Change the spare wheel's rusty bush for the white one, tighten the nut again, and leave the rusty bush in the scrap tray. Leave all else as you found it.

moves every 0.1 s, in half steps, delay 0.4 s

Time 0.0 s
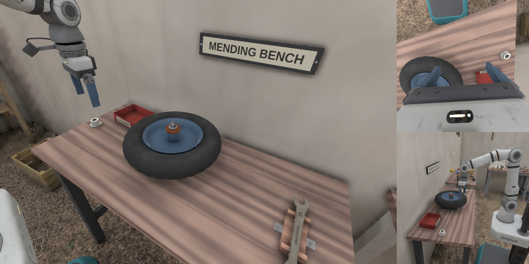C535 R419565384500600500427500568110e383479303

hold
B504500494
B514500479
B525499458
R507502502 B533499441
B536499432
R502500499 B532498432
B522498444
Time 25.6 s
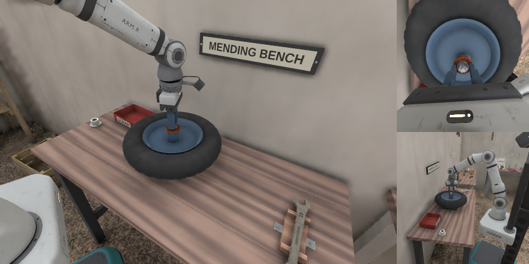C535 R484587385500600500477500403031e423487329

R500500500500622500500
R500498500501622502500
R500498500501622502500
R500500500500622500500
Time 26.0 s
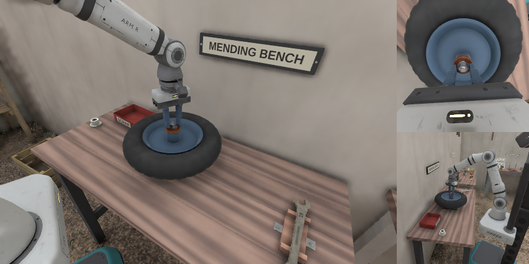C535 R484586385500600500410500457031e423487328

R498500501498622501500
R497500500501622502500
R500500500501622502500
R502500499500622500500
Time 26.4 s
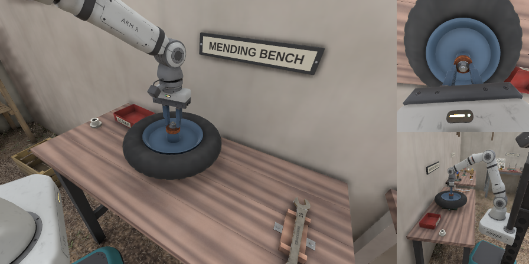C535 R484586385500600501410500543031e423487328

R500500500500622500500
R500500500500622500500
R499498498500622500500
R500500500500622500500
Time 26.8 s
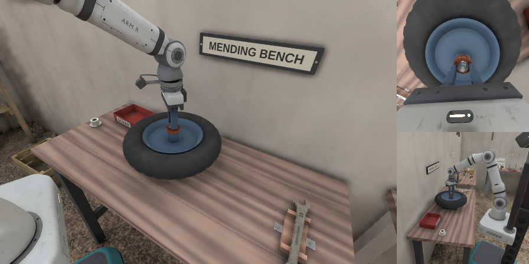C535 R484586385500600500476500597031e423487328

R500500500500620500500
R500500500501616502500
R500500500501604502469
R500500500500564500500
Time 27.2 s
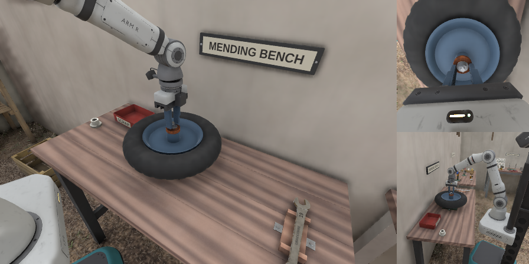C535 R484586385500600500561500579031e423487329

R500498500499524498500
hold
hold
hold
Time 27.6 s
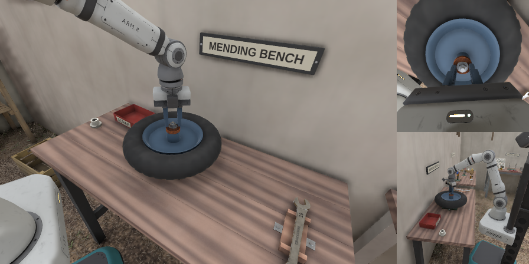C535 R484587385500600500600500509031e423487329

hold
hold
R500500500500456500500
R500500500500412500500
